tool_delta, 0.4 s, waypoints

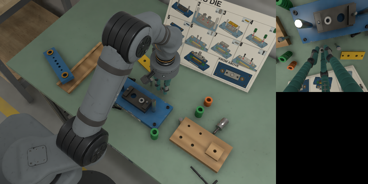R 61 919 521, 1 100 0, -99 1 12, 21. Camera 970, -4 88 48, 100 4 0

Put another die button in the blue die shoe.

R524570465499499463479
